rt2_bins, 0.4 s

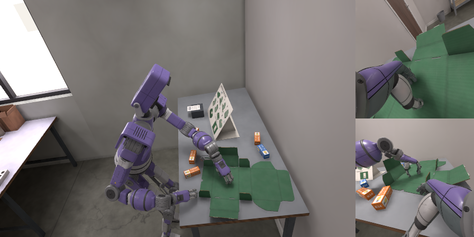R 269 -200 42, -11 70 -71, 99 15 0, 96, tips 15 -20 118, 21 114 120, 4 115 121, -12 115 117. L 504 -82 25, 6 5 -100, -65 76 0, 49, tips 15 -15 124, 21 -79 126, 4 -79 125, -12 -80 122. Base. Camera 591 -1043 1226, -24 78 -58, 97 18 -17

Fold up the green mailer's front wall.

0 144 127 132 128 128 128 0 128 128 128 128 128 128 128 128 128 128 128 128 128 129 114 128 128 128 125 128 128 128 128 128 128 128 128 128 128 128 128 128 128 128
